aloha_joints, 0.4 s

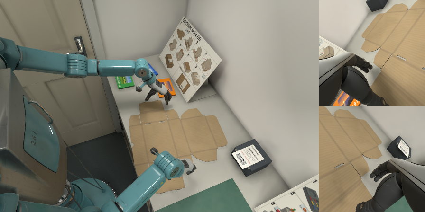R joints 32 15 -27 76 17 -71 19, 539 -191 917, -16 -1 -99, 98 7 -16, 70, tips 15 4 124, 21 89 126, 4 90 125. L joints 49 15 -37 49 41 -58 -10, 596 205 919, -14 6 -99, -90 40 16, 94, tips 15 8 124, 21 -101 125, 4 -101 125. Torso joints 458. Base. Camera 332 -442 1781, 24 56 -79, 93 -37 2
[0.858, 0.269, -0.654, 0.847, 0.713, -1.005, -0.173, 0.98, 0.015, 0.008, 0.124, 0.021, -0.101, 0.125, 0.004, -0.101, 0.125, 0.563, 0.256, -0.477, 1.321, 0.293, -1.233, 0.323, 0.73, 0.015, 0.004, 0.124, 0.021, 0.089, 0.126, 0.004, 0.090, 0.125, 0.458, 0.000, 0.000, 0.000]

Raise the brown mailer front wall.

[0.866, 0.222, -0.651, 0.696, 0.729, -0.900, -0.249, 0.98, 0.015, 0.008, 0.124, 0.021, -0.101, 0.125, 0.004, -0.101, 0.125, 0.552, 0.237, -0.485, 1.229, 0.280, -1.139, 0.312, 0.73, 0.015, 0.005, 0.124, 0.021, 0.089, 0.126, 0.004, 0.090, 0.125, 0.458, 0.000, 0.000, 0.000]
